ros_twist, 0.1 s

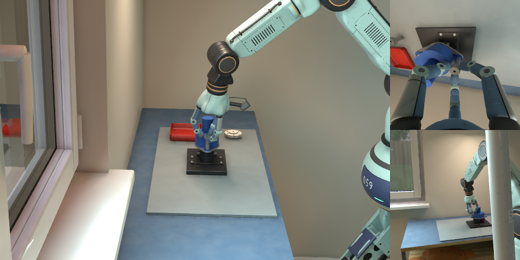R 517 -181 125, 4 -26 -97, 78 61 -13, 21, tips 0 -19 146, 15 10 147, -16 8 146. Base. Camera 1174 1484 781, -33 -88 -34, -94 34 3

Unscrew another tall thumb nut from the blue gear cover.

twist: {linear: {x: 0.005, y: -0.008, z: 0.003}, angular: {x: 0.00, y: -0.01, z: -2.15}}
gripper: {position: 0.027}
thumb: {thumb_x: 0.000, thumb_y: 0.000, thumb_z: 0.000}
index: {index_x: 0.000, index_y: 0.000, index_z: 0.000}
middle: {middle_x: 0.000, middle_y: 0.000, middle_z: 0.000}
cmd_vel: {linear: {x: 0.000, y: 0.000}, angular: {z: 0.00}}
